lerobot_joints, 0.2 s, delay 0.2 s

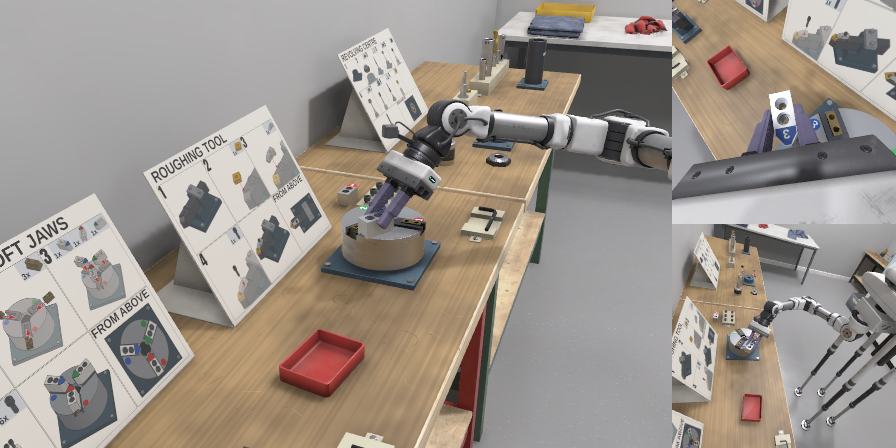R joints 65 79 -81 106 -84 59 -20, 802 29 141, 38 60 -70, 84 -54 0, 28. Torso joints 635. Base. Camera 396 1119 688, 37 -82 -43, -91 -41 -1
{"j1.pos": 64.5, "j2.pos": 78.8, "j3.pos": -80.9, "j4.pos": 106.3, "j5.pos": -83.9, "j6.pos": 58.7, "j7.pos": -20.3, "grip.pos": 25, "t1.pos": 634.7, "forward.pos": 0.0, "left.pos": 0.0, "turn_left.pos": 0.0}

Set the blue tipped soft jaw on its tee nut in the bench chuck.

{"j1.pos": 62.9, "j2.pos": 77.8, "j3.pos": -78.0, "j4.pos": 91.8, "j5.pos": -76.1, "j6.pos": 64.9, "j7.pos": -37.8, "grip.pos": 0, "t1.pos": 634.7, "forward.pos": 0.0, "left.pos": 0.0, "turn_left.pos": 0.0}
